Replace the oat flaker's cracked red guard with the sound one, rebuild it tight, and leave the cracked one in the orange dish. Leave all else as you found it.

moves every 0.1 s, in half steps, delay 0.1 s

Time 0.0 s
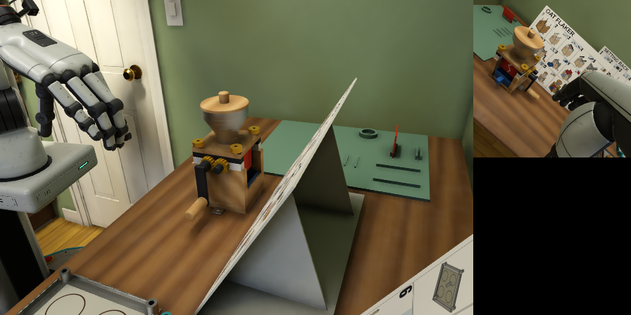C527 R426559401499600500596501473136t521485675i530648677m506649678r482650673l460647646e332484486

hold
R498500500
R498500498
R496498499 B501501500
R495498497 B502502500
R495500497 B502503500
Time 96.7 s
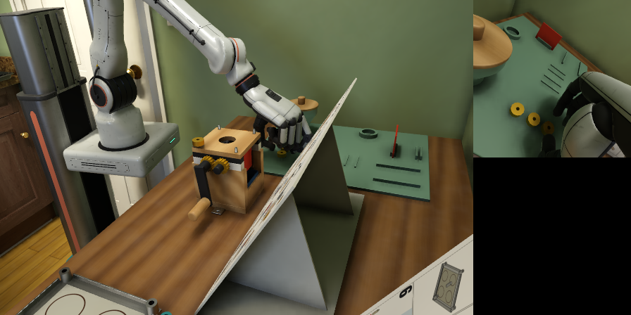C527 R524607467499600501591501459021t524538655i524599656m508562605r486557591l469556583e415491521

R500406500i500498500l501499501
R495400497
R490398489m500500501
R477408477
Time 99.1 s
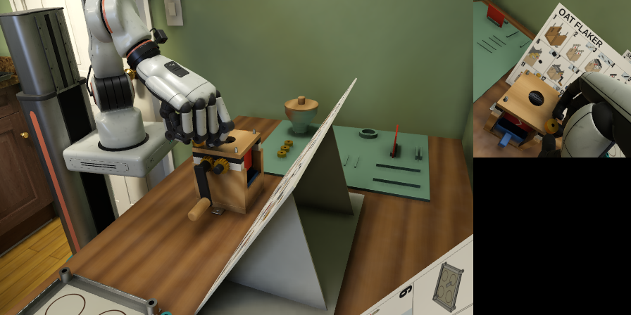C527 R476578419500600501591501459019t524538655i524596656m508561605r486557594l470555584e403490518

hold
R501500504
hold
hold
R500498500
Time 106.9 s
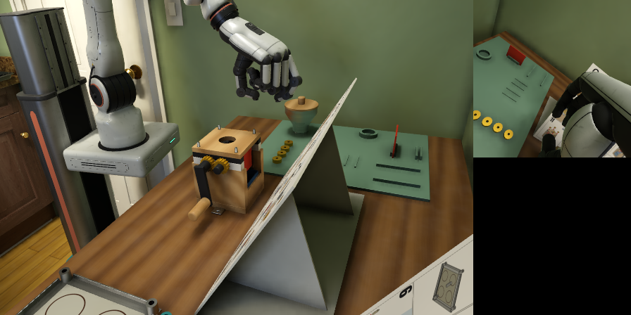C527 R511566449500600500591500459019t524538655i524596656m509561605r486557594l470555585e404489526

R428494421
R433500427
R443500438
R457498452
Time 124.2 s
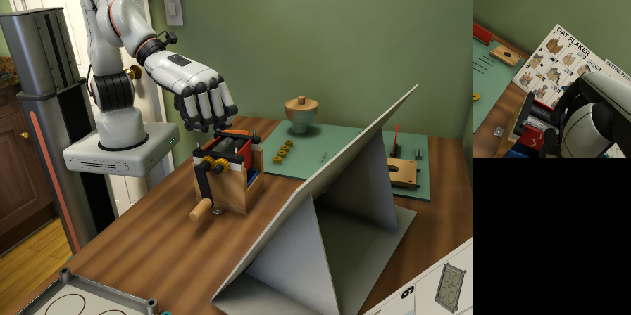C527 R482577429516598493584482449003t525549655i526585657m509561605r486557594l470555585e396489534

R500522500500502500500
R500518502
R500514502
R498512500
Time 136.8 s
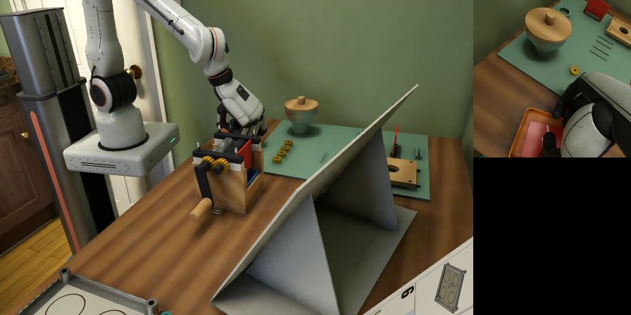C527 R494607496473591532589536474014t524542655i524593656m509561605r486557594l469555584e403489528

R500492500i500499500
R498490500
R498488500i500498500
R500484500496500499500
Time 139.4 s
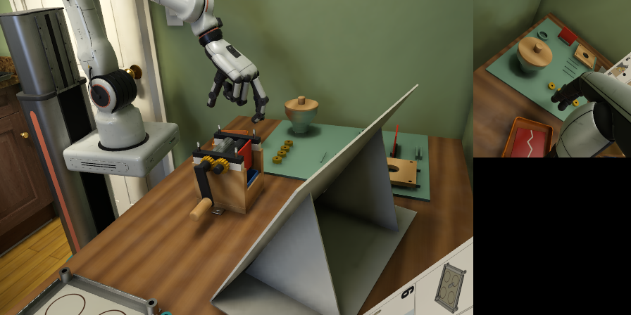C527 R494586496483598508589518459134t522488676i532645678m508642678r486557594l470556584e381491538

hold
Rt500499500
R498494500t500508501i501500499m500496500
R498476500t500514502i501494500m500489500
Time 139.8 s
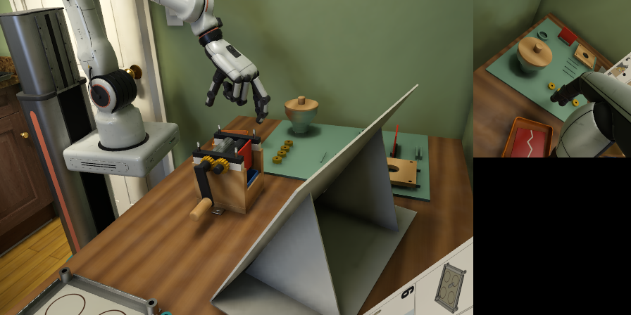C527 R494586496483598508589518459136t522484675i533644678m509649678r486557594l470556584e381491538

R500454500t500516501i501492499m500487500
R508432497t499513500m500487500
R519422493t499511500i500493499m500488500
R544426486498498500500t500513500i500489500m500488500
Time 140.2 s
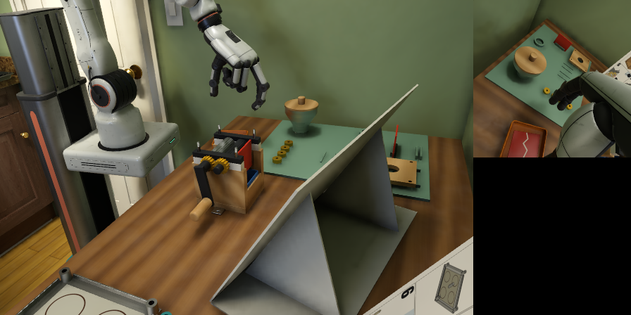C527 R495575496484598508589518459109t521503677i534635678m509633678r486557594l470556584e379491539

R570438480498498498500t500514500i500487500m500488500
R589462473497500496500t500511500i500488500m500488500
R597486470497500494500t500510500i500488500m500488500
R599498472499500494500t500509500i500488500m500488500
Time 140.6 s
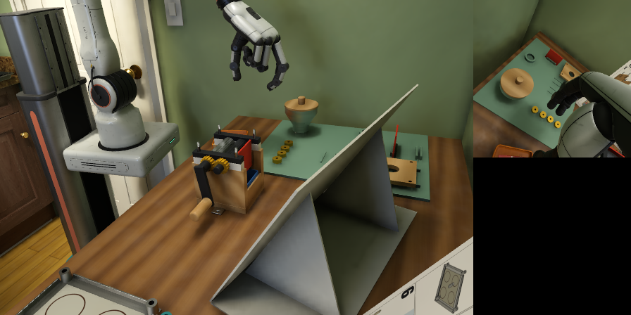C527 R511564491485599506590516459079t521518677i534620678m509618678r486557594l470556584e390489534

R601500471499500492500t500508500i500488500m500488500
R601500469497500492500t500508500i500488500m500488500
R601500469497500490500t500509500i500488500m500488500
R599500470497500490500t500509500i500488500m500488500
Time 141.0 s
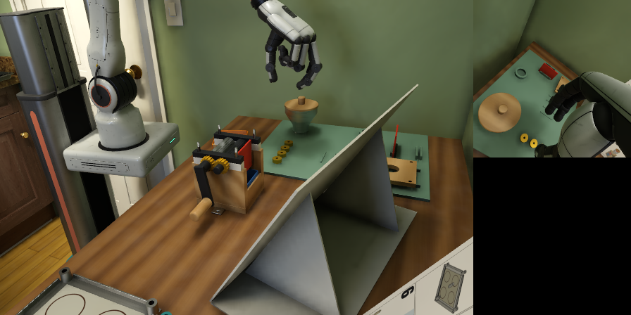C527 R533563484488599505591513459054t521528677i534604678m509602678r486557594l470556584e410490527

R599500470497502490500t500510500i500488500m500488500
R599500470497502490500t500510500i500495500m500495500
R599502470497500490500t500509500i500494500m500496500
R599504472497500490500t500504500
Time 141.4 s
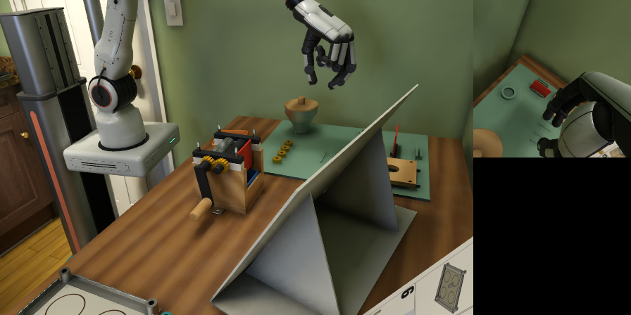C527 R552563478492600503591509459031t521539677i534592678m509590678r486557594l470556584e428495520

R597508472497500490500i500498500
R595518472497500492500t500505498i499497499m500497499r500500497l500500498
R593532473497500492500t500501500i500499500m501500500r500500499l500500501
R589550475l500500501
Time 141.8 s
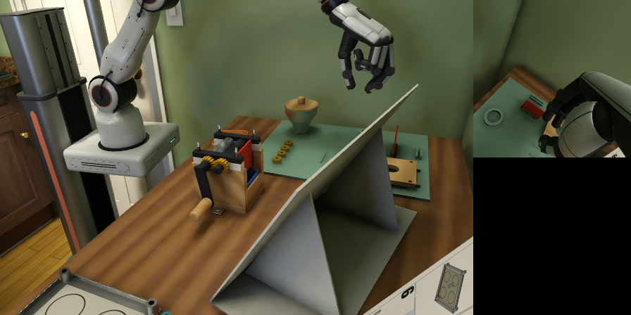C527 R577566471496600501591505459022t521545676i533589678m509588677r486557593l470556583e448507514

R582560478497500494500m500501501r500500501
R566562482
R552558484
R539548488
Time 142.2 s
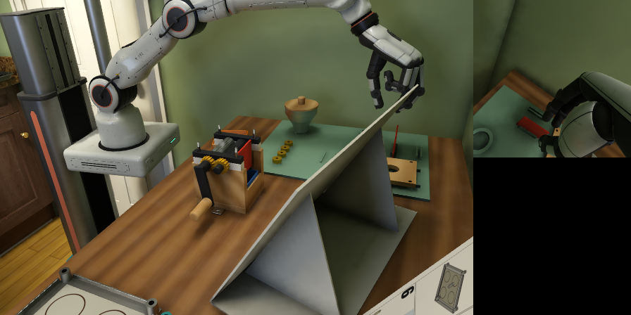C527 R593579467497600500591503459023t521544677i534589678m509589678r486557593l470556585e464524509

R529536492
R516518496
R504506497
hold
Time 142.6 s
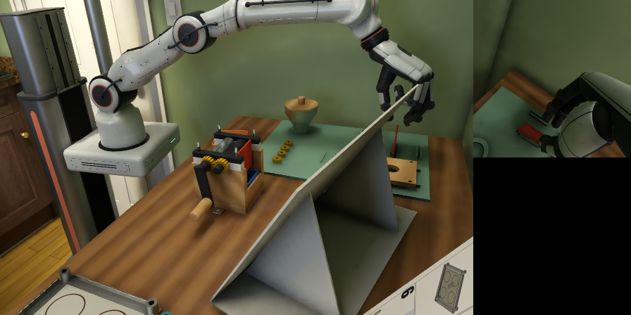C527 R599586466498600500591502459023t521544677i534589678m509589678r486557593l470556585e470534507

hold
R500512498
R500526498
R500534498
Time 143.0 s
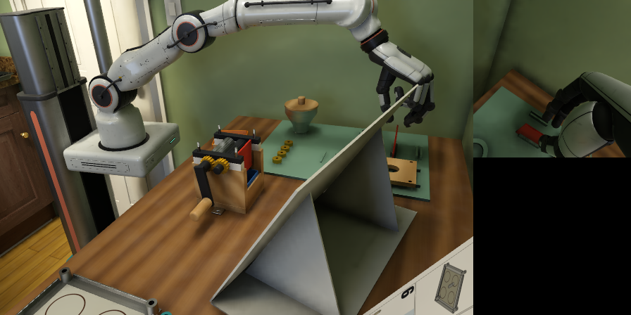C527 R599588465498600500591502459023t521544677i534589678m509589678r486557593l470556585e470533507

R498530500
R498526500500500498500
R498522500
R498514498
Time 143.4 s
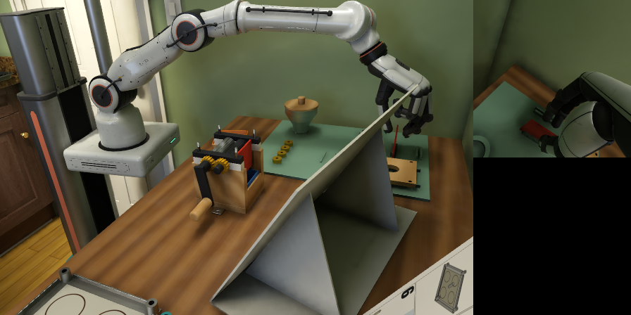C527 R599594465498600500591501459023t521544677i534588678m509589678r486557593l470556585e470532507

hold
R498498500
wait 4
R496496501
hold
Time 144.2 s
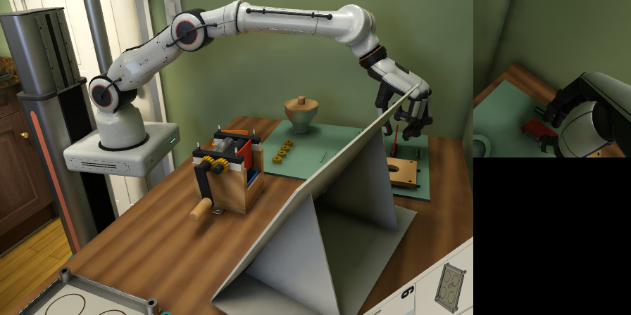C527 R599596465499600500591501459023t521544677i534588678m509589678r486557593l470556585e470532507

hold
hold
Rt500506500i500494500m500494500
hold
Rt500506500i500494500m500494500
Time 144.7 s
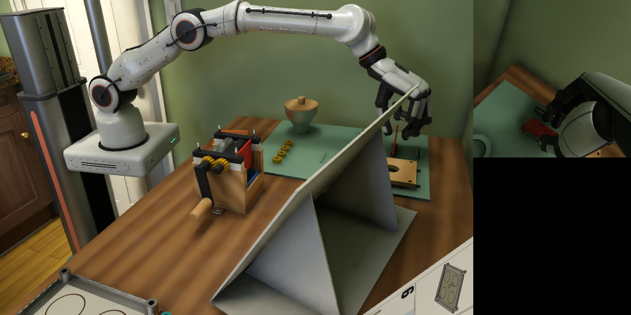C527 R599596465499600500591501459018t521547677i534586678m509586678r486557593l470556585e469532507

Rt500505500i500494500m500494500
Rt500505500i500494500m500494500
Rt500505500i500494500m500494500
Rt500505500i500494500m500494500
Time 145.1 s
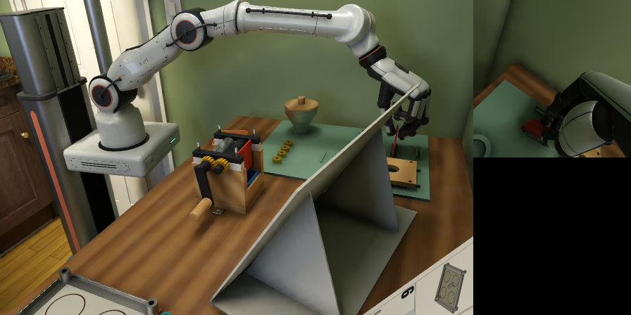C527 R599596465499600500591501459004t521553677i534578679m509578679r486557593l470556585e469532507

Rt500501499i500498499m500499499
Rt500506498i499497499m500497498r500500499l501500499
Rt501512496i498496498m500496497r500500496l501500496
Rt502515495i498494498m500494497
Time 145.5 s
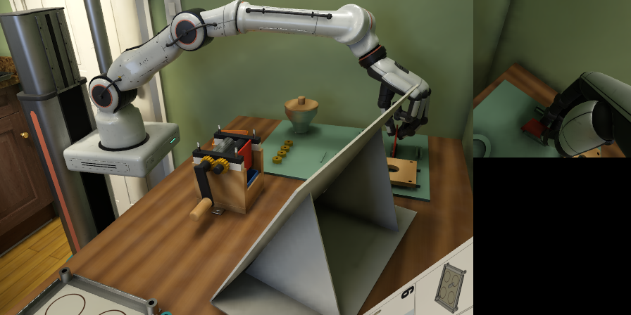C527 R599596465499600500591501459001t521554677i534576678m509576678r486557593l470556584e469532507

Ri498493497r500500496l501501496
R498494500i498492497m499493497r500500496l501501496
R498486500r500500496
R498480500r500501496l500501497
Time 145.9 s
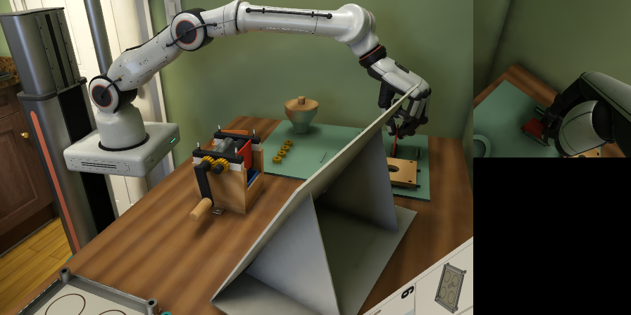C527 R599595465499600500591501459000t521556676i533576678m509576678r486557588l470556580e469532507

R496480501r500501496l500501497
R494476501
R490466501r499501496l500501497
R480452503
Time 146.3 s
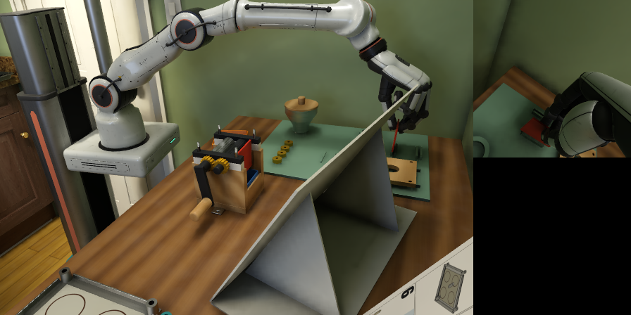C527 R599590465499600500591501459000t521555676i533576678m509576678r487557583l470558575e469531507

R471442506
R463428507t501514496r500502498l500501498
R455414510
R447410508
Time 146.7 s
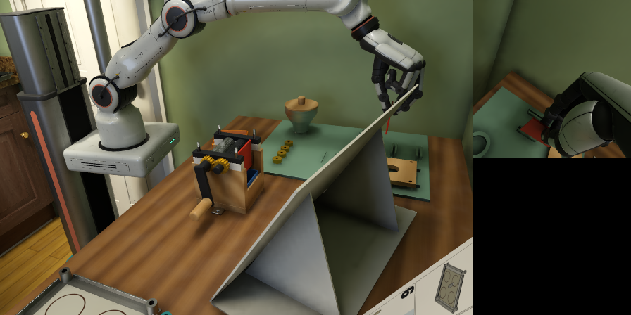C527 R592577467499600500591501459000t521555676i533576678m509576678r486559580l469559573e464524509

R436416501500498502500r499502499
R424430493502496502500
R413444484502492502500
R406460475500492502500
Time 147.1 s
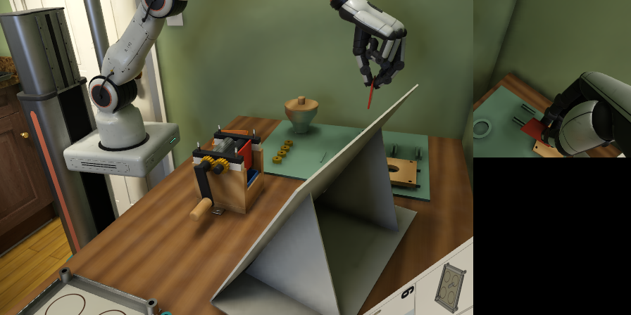C527 R578560467500600500592500461000t521556677i533576678m509576678r485561579l469559572e452511511

R403474470500490502500
R398486466502490502500
R398494464502490502500
R400496462500488502500
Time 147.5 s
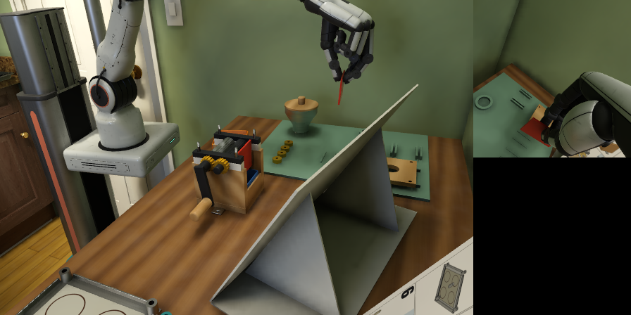C527 R557555460500600500595500468000t521556677i533576678m509576678r485561579l469559572e434499513

R400498462500488502500
R400500462502490502500
R400500462501490504500
R400500462501488504500
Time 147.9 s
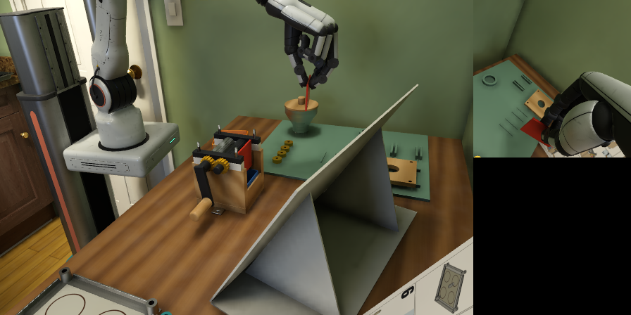C527 R535555452501600500597499476000t521556677i533576678m509576678r485561579l469559572e420493516

R400498462500488502500
R398498462502488502500
R400500464503490504500
R400500462501490504500
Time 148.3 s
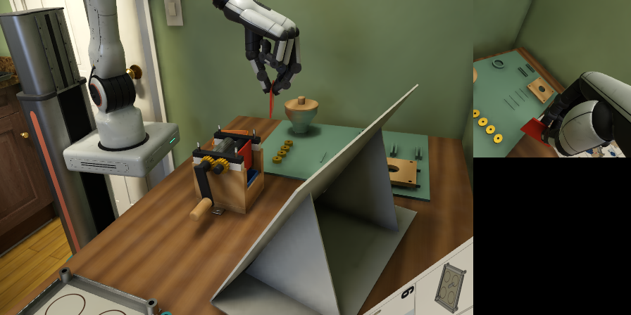C527 R516555445501600500599499484000t521556677i533576678m509576678r485561579l469559572e410491519

R400500462500488502500
R400500462500488502500
R402500464503490504500
R413504468503490504500
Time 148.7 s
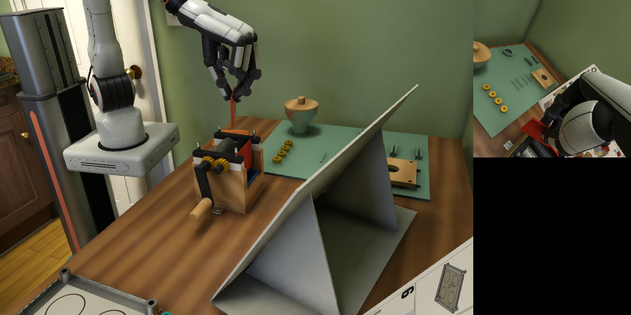C527 R492555436502600500600498493000t521556677i533576678m509576678r485561579l469559572e404490521

R427514472501492504500
R453524480501494504500
R479530491
R493526497
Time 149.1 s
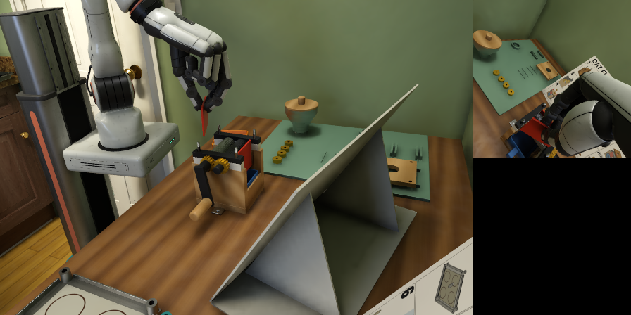C527 R479559431501600501600499498000t521556677i533576678m509576678r485561579l469559572e402490520

hold
hold
hold
hold
hold
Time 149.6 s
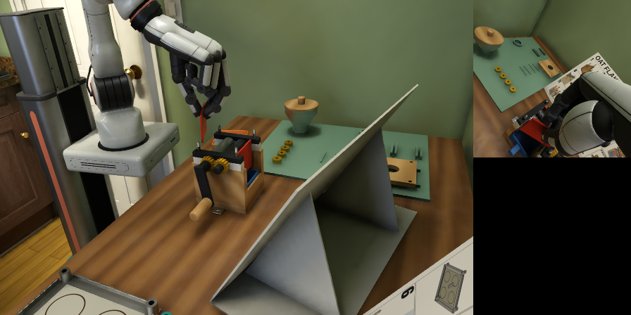C527 R479561431500600501600500498000t521556677i533576678m509576678r485561579l469559572e403490519

R500500502
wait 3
R498510502500500498500
R498522500499500496500
R498526500499500496500
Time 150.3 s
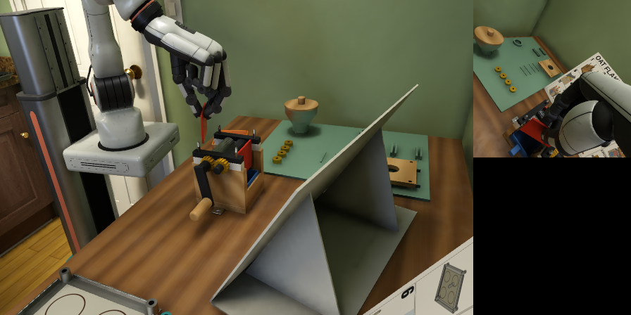C527 R479562431500600501600500498000t521556677i533576678m509576678r485561579l469559572e403490519

R498524500499500496500
R498524500499500496500
R498522500499502496500
R500514502499506496500
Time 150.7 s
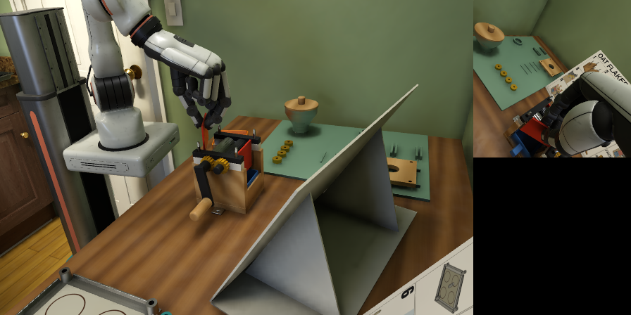C527 R479568431503600501600497498000t521556677i533576678m509576678r485561579l469559572e403490519

R504504499500510498500
R504500499500518500500
R506498499500524500500
R508498499500528498500
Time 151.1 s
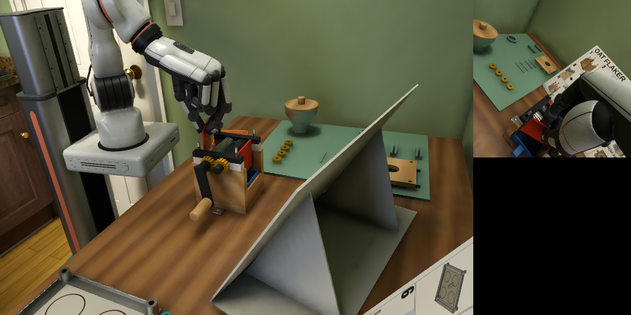C527 R480570431505600501599495490000t521556677i533576678m509576678r485561579l469559572e402490521

R508498499498530498500
R508498499498528500500
R506498499498524500500
R504498499498518500500
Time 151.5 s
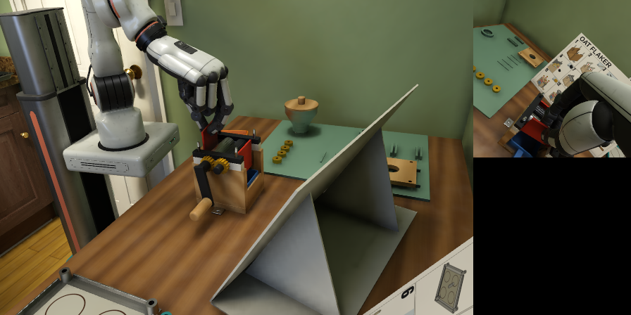C527 R481570430505600500595495469000t521556677i533576678m509576678r485561579l469559572e400489526

R504498501498512500500
R505498505490506503500
R503498510485502506500
R501500510489500506500
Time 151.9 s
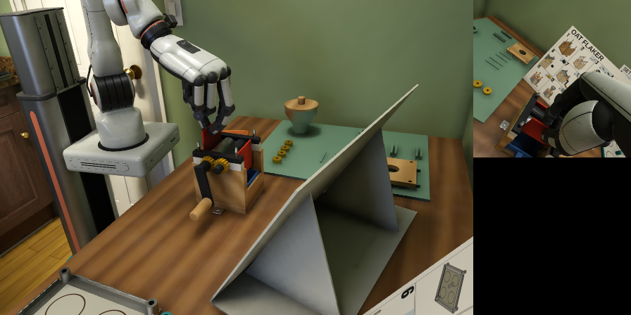C527 R482570430504600497591495459000t521556677i533576678m509576678r485561579l469559572e398489529

R501504504
R500506500
R498504500
R498500502502500498500
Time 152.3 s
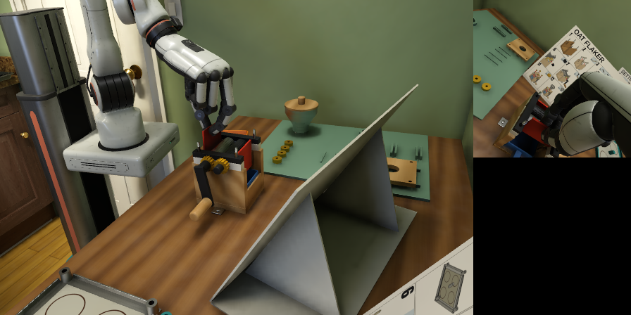C527 R483571431501600492591496459000t521556677i533576678m509576678r485561579l469559572e397489531

R500500502506500497500i499493498
R500500500506500497500
R498502498506500497500
R498502498506500497500
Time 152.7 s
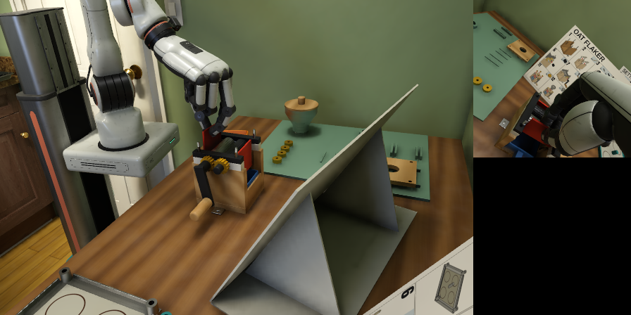C527 R483572431502600494591495459000t521556677i534576679m509576678r485561579l469559572e398489530

R497502496506500497500
R497502496
R497502496502500500500
R498500498502500500500
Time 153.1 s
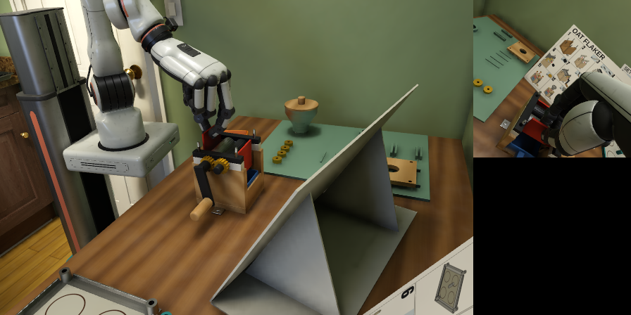C527 R482572430504600498591495459000t521556677i534576679m509576678r485561579l469559572e399489529

hold
hold
R500504500
R500510500
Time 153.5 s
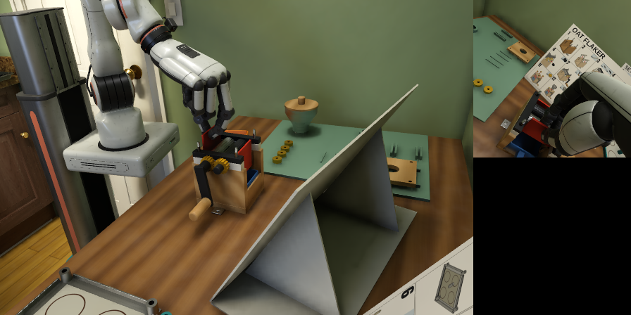C527 R482572430504600499591495459000t521556677i534576679m509576678r485561579l469559572e399489528

R500514500
R498512500
R498512502
R498512502
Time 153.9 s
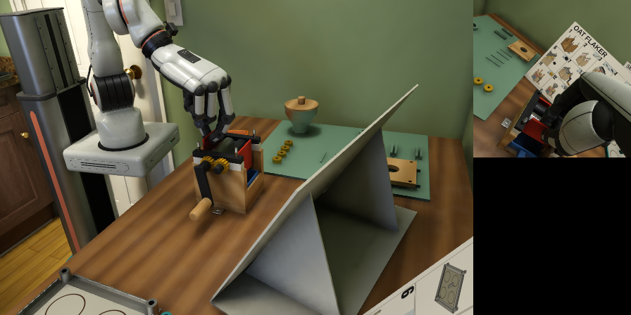C527 R482575430504600499591496459000t521556677i534576679m509576678r485561579l469559572e399489527

R500508502
R500502500
hold
hold
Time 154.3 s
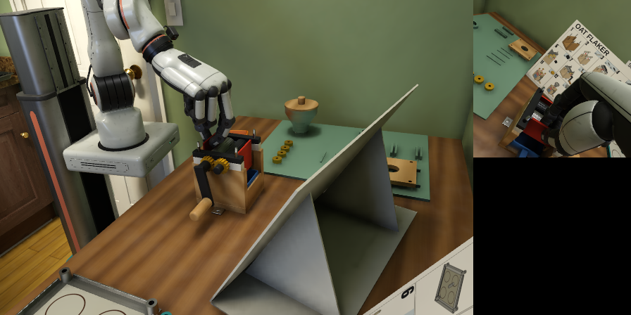C527 R482577430504600499591495459000t521556677i534576679m509576678r485561579l469559572e400489527

Rt501507498i499496499m500496499
Rt501500500i500499500m500499500
Rt500499500i500501500m500501500
Rt500499500i500502500m500502500
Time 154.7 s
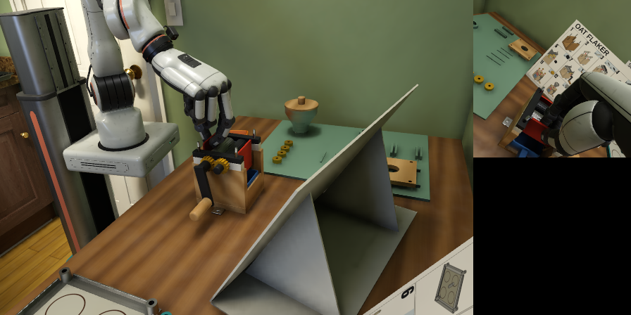C527 R482577430504600499591495459000t521555677i534576679m509576679r485561579l469559572e400489527

Rt500499500i500503500m500503500
Rt500498500i500503500m500503500
Rt500496499i500507499m500504499r500498505l501498504
Rt500498499l500498504
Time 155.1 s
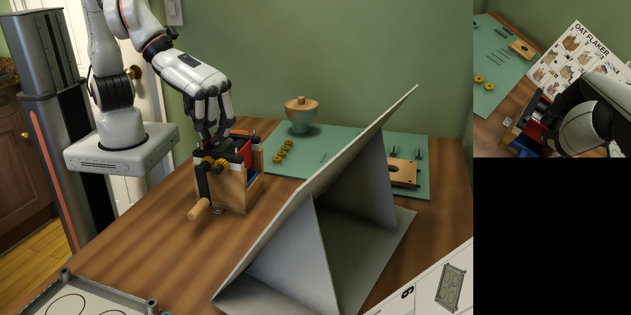C527 R482577430504600499591495459005t521553677i534578679m509579679r485561579l469559572e400489527

Rt500499500i500506499r500498510l501497508
Ri500501500r500498507l500499505
R498494500r500500505l501500505
R498484500i500498501r500500503l501500502
